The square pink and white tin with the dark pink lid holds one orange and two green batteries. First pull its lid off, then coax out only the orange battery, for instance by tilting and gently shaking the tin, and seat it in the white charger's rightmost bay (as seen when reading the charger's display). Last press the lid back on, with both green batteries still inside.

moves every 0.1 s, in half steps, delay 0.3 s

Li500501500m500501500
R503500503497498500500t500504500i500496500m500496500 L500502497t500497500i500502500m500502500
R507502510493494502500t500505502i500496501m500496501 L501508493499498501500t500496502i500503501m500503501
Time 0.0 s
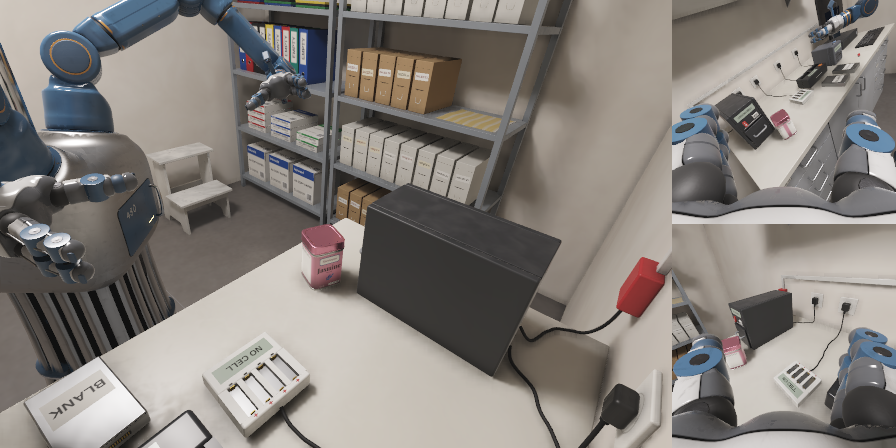C532 R434550333599507512510514402115t500428616i515570617m485570617e367470333 L465545478510510401406535494114t500572616i515429617m485429617e399492523

R516506518486488506500t500501500i500498500m500498500 L505518486500496503500t500499500i500502500m500502500
R526508528478482509500t500502501i500499501m500499501 L511526477500494506500t500498501i500502501m500502501
R535510539471476511500t500508503i500494502m500494502 L512534470499492507500t500494502i500505502m500505502
R542512546466472512500t500501500i500499500m500499500 L513542463499492507500t500499500i500501500m500501500
R544514550464470512500t500504501i500496501m500496501 L515546461499492507500t500497501i500502501m500502501
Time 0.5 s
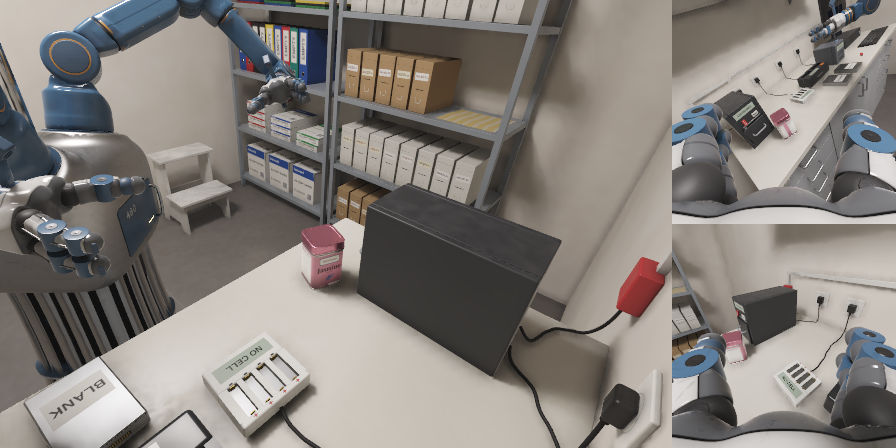C532 R437551336598511517517506402113t500432617i515567618m485567618e367470334 L466547476512510401406533492114t500569617i515432618m485432618e400493523

R545514548462470514500t500508502i500493502m500493502 L516546460497490509500t500495502i500504501m500504501
R544514550462468514500 L516546460497490509500t500503499i500497499m500497499
R544512550462468514500t500496499i500503499m500503499 L515546461499490507500t500502499i500499499m500499499
R545512548462470514500t500497499i500502499m500502499 L515546461500490508500t500499500i500501500m500501500
R544512550464470515500t500500499i500500499m500500499 L515546461500490508500t500496501i500503501m500503501
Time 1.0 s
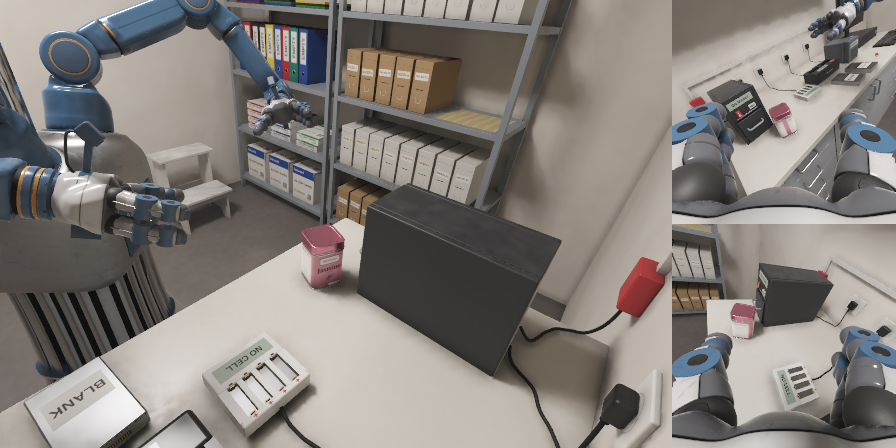C532 R450555351586533538547475415097t500441620i515560620m485560620e372467339 L471561464520509402405525483106t500565618i515436619m485436619e406501521

R544514550464470515500 L515546461499490507500t500503498i500498499m500498499
R544514550462468514500t500502500 L515544461499490507500
R544514550462468514500t500492497i500506498m500506498 L515544461497490509500
R544512550462470514500t500492497 L515546461497490509500i500498499m500498499
R545512551462470514500 L516546463500490508500
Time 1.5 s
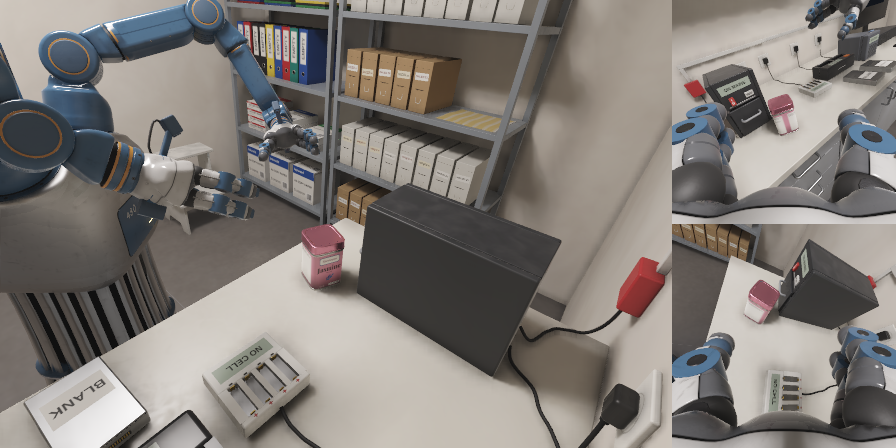C532 R461558363570556545570459442098t500440619i515560620m485560620e376466343 L475572455527509404405518475108t500566617i515435619m485435619e411508519

R545512551462470514500 L516544463500490508500
R545514551462470514500 L515544461499490507500
R545514551462470514500 L515546461497490509500e518536476
R545514551462468514500 L515546461497490509500
R542514551462468514500 L515546461499490507500
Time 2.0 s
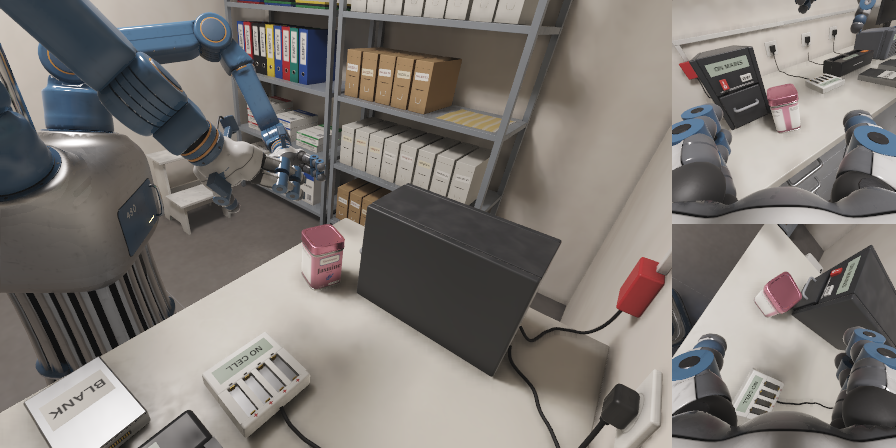C532 R474562377549578538587455482111t500432616i515566618m485566618e389466352 L479585444535510407407510466114t500569616i515433618m485433618e416518515

R542514551461470512500 L513546460500490508500
R544514553461470512500 L516544460499492507500
R542520549465472511500 L516542460499494504500
R539534540472476509500 L517542459500494503500
R532544528479482508500 L517536459500496503500
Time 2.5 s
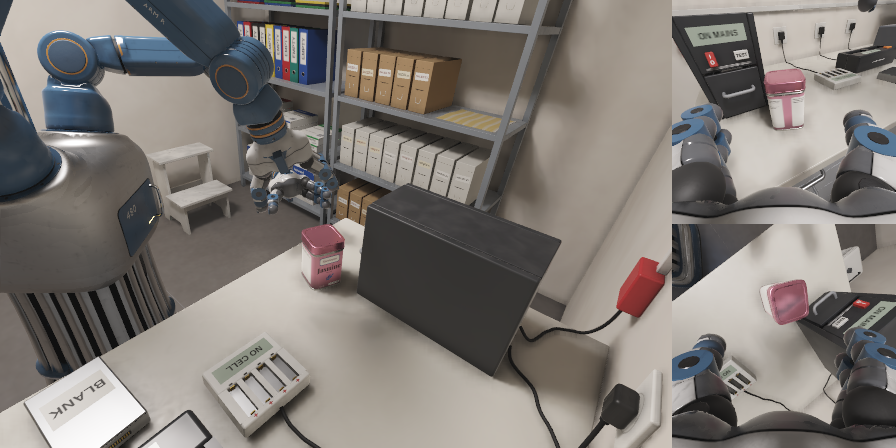C532 R486566391529594518591467523111t500432616i515566618m485566618e406470376 L484598433542511410409502458114t500569616i515433617m485433617e421529508

R524550518487490505500 L515532464
R516546510493496502500 L512524473
R507536504497498500500 L508514483
R501520501 L504506490
hold
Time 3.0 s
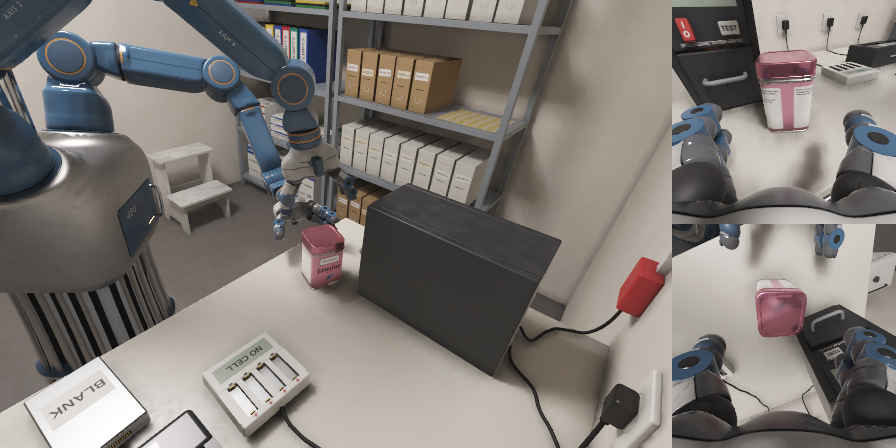C532 R496578400520598502587481545111t500432616i515566618m485566618e419484395 L489609422545512411411500455114t500569616i515433617m485433617e424543498

hold
R500498500
hold
Rt500501500 Lt500499500
R500502500500500503500t500505500i500496500m500496500 L503502494t500493500i500506500m500506500
R501510501499500507500 L505504486t500488500i500512500m500512500
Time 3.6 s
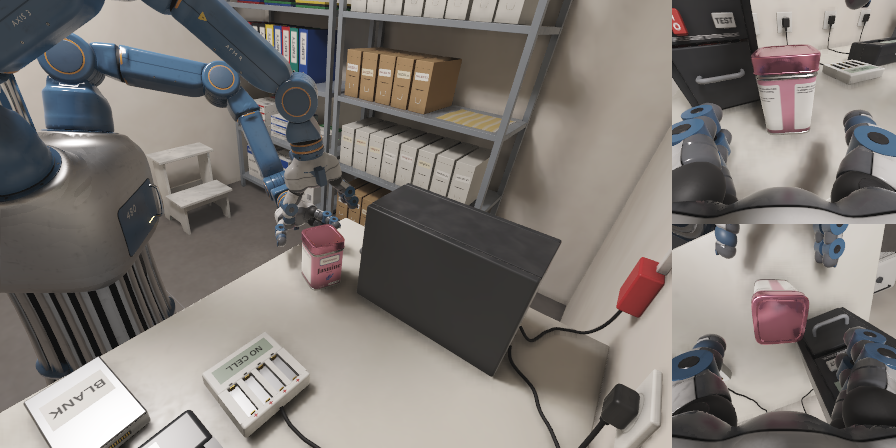C532 R496581400520598502587481545111t500432616i515566618m485566618e420486395 L490610421545512411411500455114t500569616i515433617m485433617e424544497

R507522501499498516500t500505500i500496500m500496500 L512510470t500489500i500511500m500511500
R510532501498498523500t500505500i500496500m500496500 L519514454500498500500t500497500i500502500m500502500
R511538500498500523500i500496500m500496500 L520516450t500489501i500508501m500508501
R507538501499500518500t500500499i500501500m500501500 L519512457t500499500i500501500m500501500
R503534503500498511500t500505501i500497501m500497501 L516506466500498500500t500492500i500506500m500506500
R500530500t500501500i500498500m500498500 L513504471t500502499i500500499m500500499
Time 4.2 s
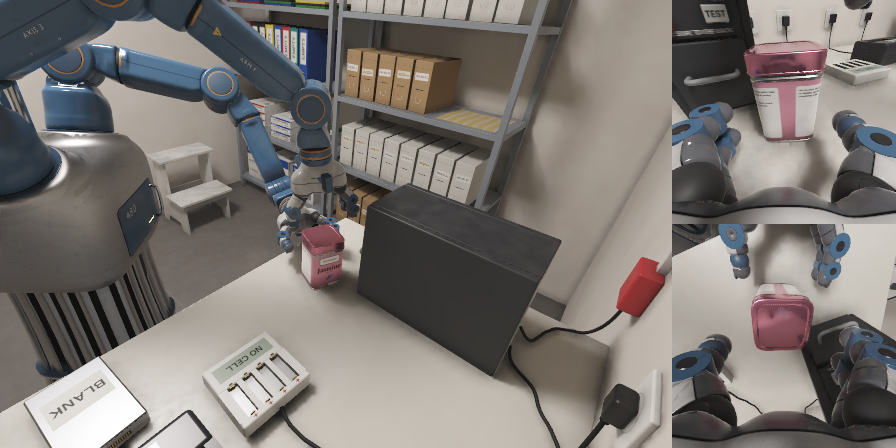C532 R498586400507600500589493546099t500439616i515561618m485561618e427498396 L493612413545512412411500454093t500558616i515442618m485442618e425550488

R500522500t500504501i500498500m500498500 L509502479t500497500i500502500m500502500
R499516499t500507501i500495501m500495501 L505502486t500503499i500499499m500499499
Rt500499499i500499499m500499499 L504500493
R500502500t500501500i500499500m500499500
Rt500496499i500501499m500501499 Lt500502500i500499500m500499500
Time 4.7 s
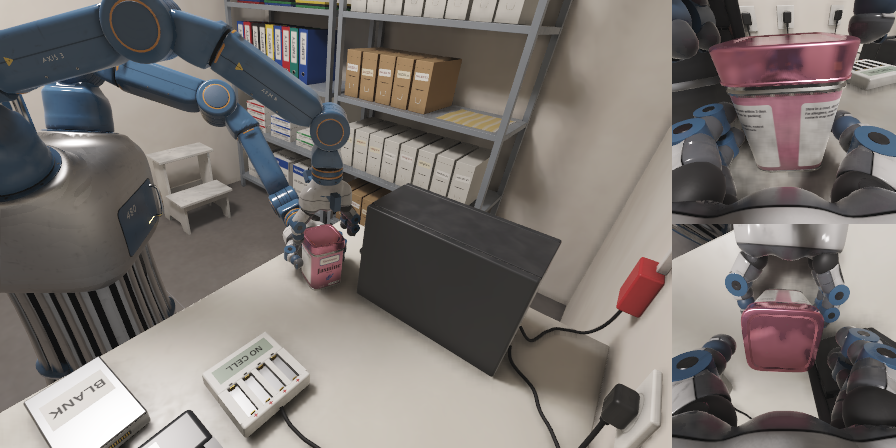C532 R499594400500600500588500547093t500442616i515558618m485558618e430505396 L497614405546512412411500454084t500553616i515447618m485447618e425553481

hold
hold
hold
hold
R497498500
hold
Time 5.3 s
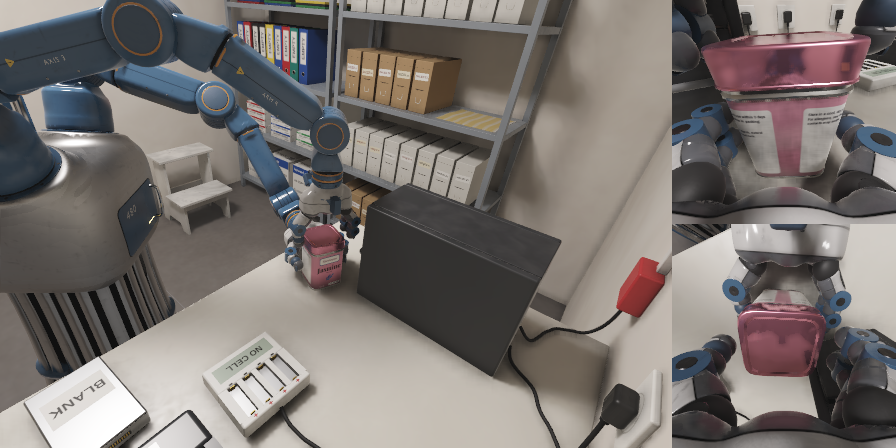C532 R499595400500600500588500547093t500442616i515557617m485557617e430506396 L498614404546512412411500453088t500556616i515446617m485446617e425554480

hold
Rt500501500 Lt500499500i500501500m500501500
Rt500505500i500495500m500495500 Lt500495500i500505500m500505500
hold
Rt500505500i500495500m500495500 Lt500495500i500505500m500505500
Rt500505500i500495500m500495500 Lt500495500i500505500m500505500
Rt500505500i500495500m500495500 Lt500495500i500505500m500505500
Rt500499500i500495500m500495500 Lt500500501i500505500m500505500
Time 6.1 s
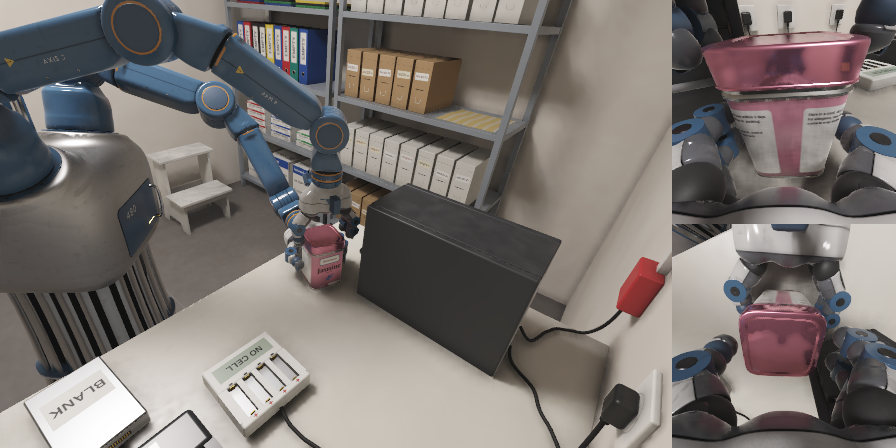C532 R499595400500600500588500547086t500445616i515554617m485554617e430506396 L498614404546512412411500453081t500553616i515449617m485449617e425554480

R500498500t500498500i500499500m500495500 Lt500501500i500505500m500505500
Rt500506500i500497500m500497500 Li500505500m500505500
Rt500516499i500491500m500492500 Li500505500m500505500
Rt500523497i500484499m500485499 Li500500501m500500501
Rt500523496i500483498m500483498 Lt500491500i500506500m500506500
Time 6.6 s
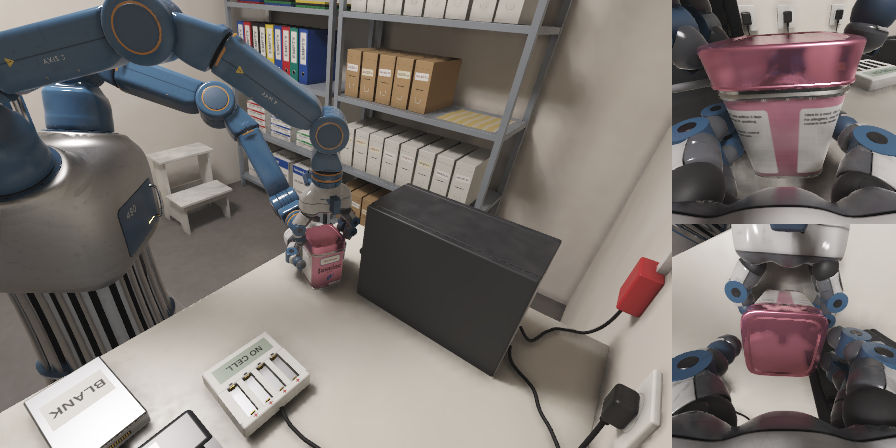C532 R499595401500600500588500547080t500447616i515550617m485549617e430506396 L498614404546512412411500453073t500550616i515455617m485455617e425554480

Rt500523496i500481498m500482498 Lt500482498i500512498m500512498
Lt500478496i500518496m500518496
hold
Lt500478495i500519495m500519495
hold
hold
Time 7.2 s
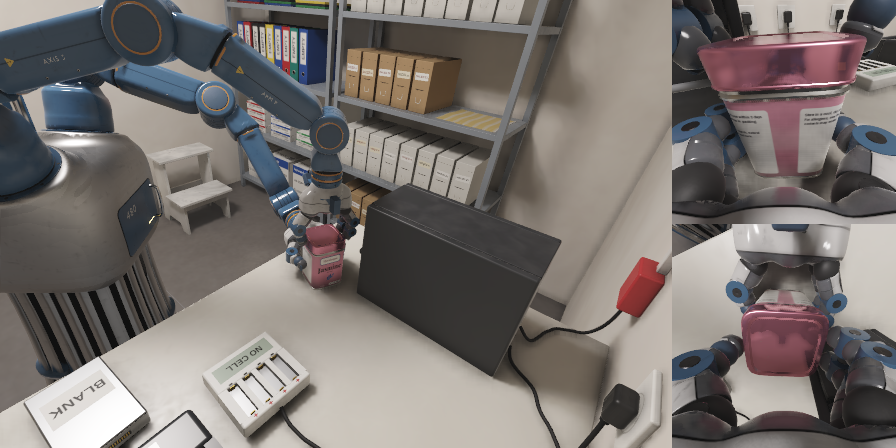C532 R499595400500600500588500547075t500451616i515548617m485548617e430506396 L498614404546512412412500453067t500547616i515457617m485457617e425554480

Lm500519496
hold
R500496500
R500490500
R499482501
R499472501 L497500500
R499462499
R497460500
R497456497501506501500
R494452494501512501500
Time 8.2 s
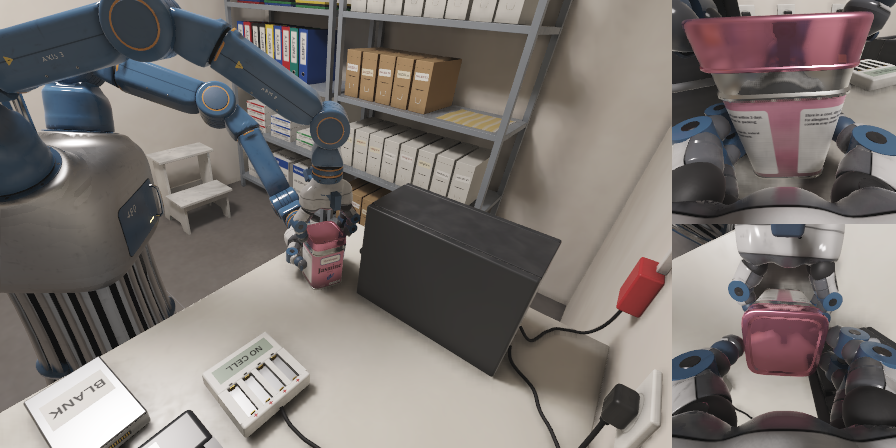C532 R499592401500600500588499547075t500451616i515548618m485548617e429504396 L498614404546512412412500453067t500547616i515458617m485457617e425554480

R491456489506524500500
R487470482508538500500
R484484476508548500500e486470489
R484488476511550500500e486472489
R484490476511550500500
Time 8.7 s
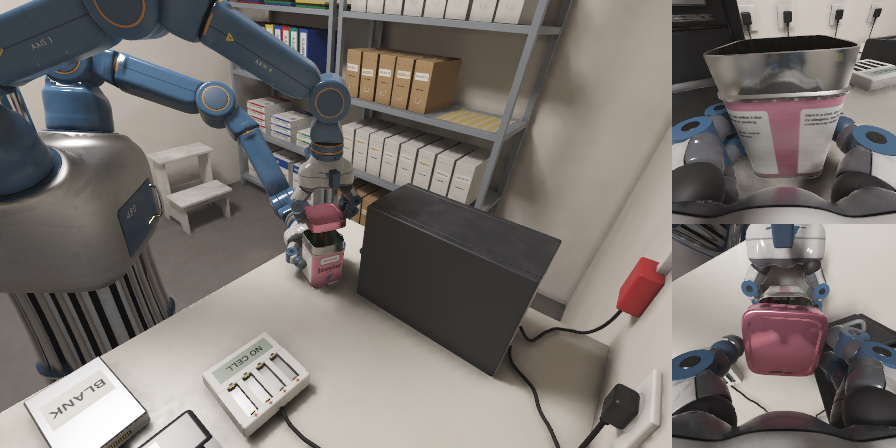C532 R498580399500600502593499538075t500451616i515548618m485548617e426496394 L498614404546512412411500453067t500547616i515458617m485457617e425554480

R482492475511552500500
R482490475511552500500
R482490475511552500500
R484490476510550498500
R484492476510548498500
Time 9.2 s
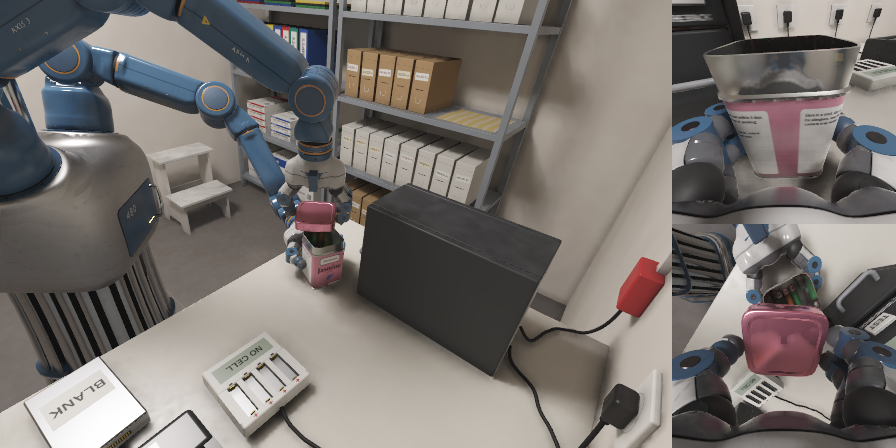C532 R494577393504599511600497491075t500451616i515548618m485548617e423489390 L498614404546512412411500453067t500547616i515458617m485457617e425554480

R487492482510538498500
R490494488506526500500
R496496493503514500500
R499498499
R497500500500502500500
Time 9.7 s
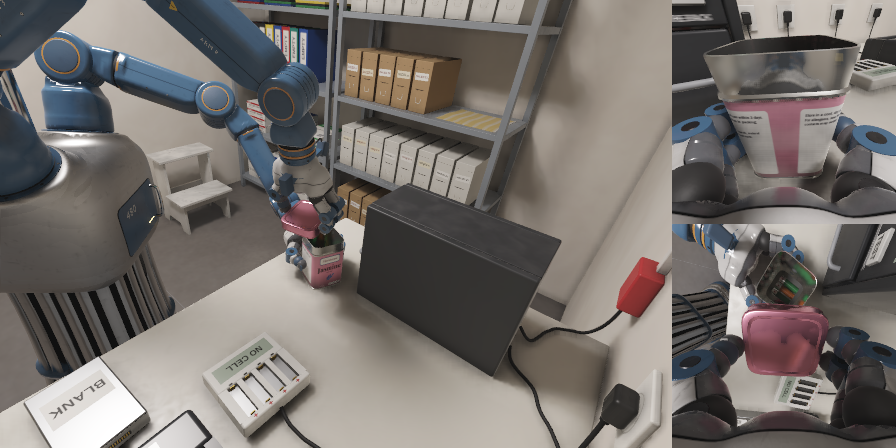C532 R490575386512598518585499448075t500451616i515548618m485548617e418482386 L498614404546512412411500453067t500547616i515458617m485457617e425554480

hold
R500498500
R500502494497500497500
R498508484493500496500
R494518469484500493500
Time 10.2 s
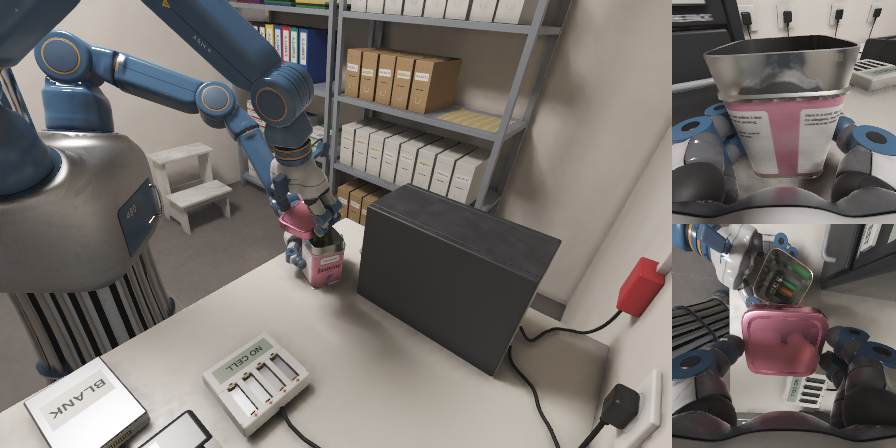C532 R489575385513597518581500442075t500451616i515548618m485548617e417481386 L498614404546512412411500453067t500547616i515458617m485457617e425554480

R493532452477502489500
R497546442477502492500
R503560442482502499500
R511574445489502509500
R519584449496500518500
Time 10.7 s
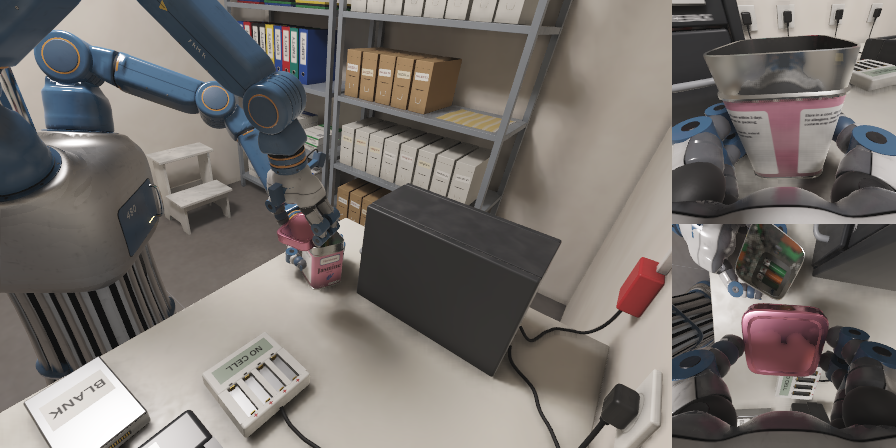C532 R489579379519598507581489442075t500451616i515548618m485548617e417481387 L498614404546512412411500453067t500547616i515458617m485458617e425554480

R519586454502500521500
R517584459503500520500
R512574470502500516500
R505562483500500508500
R503550491500500503500
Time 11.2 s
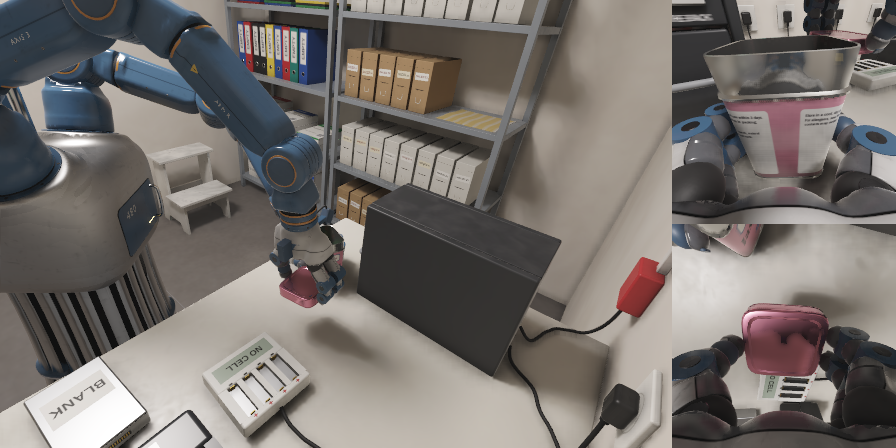C532 R493602363506600499581495442075t500451616i515548618m485548617e430506382 L498614404546512412411500453067t500547616i515458617m485458617e425554480

R500542497
R500532500
R500520500
R499510499
hold
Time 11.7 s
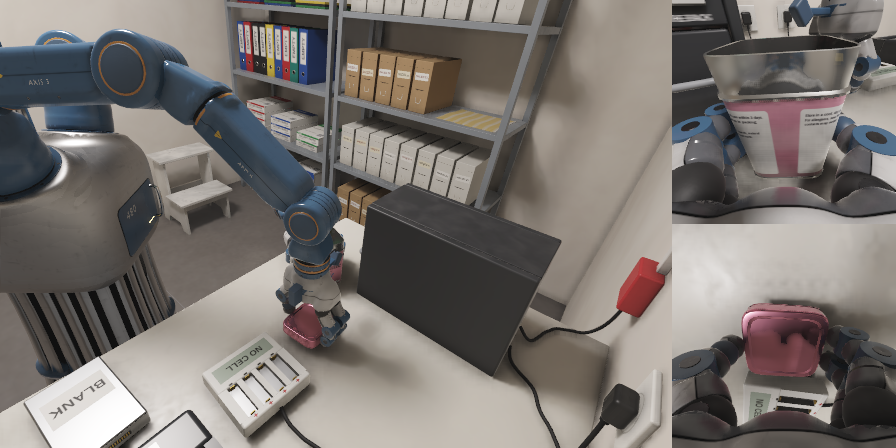C532 R495617360500600500582500442075t500451616i515548618m485548617e433521379 L498614404546512412412500453067t500547616i515458617m485458617e425554480

R499500501
hold
Rt500522496i499482497
Rt500511499i500491499m500492499
Rt500499500i500500501m500500501
Ri500501500m500501500
Rt500499500i500501500m500501500
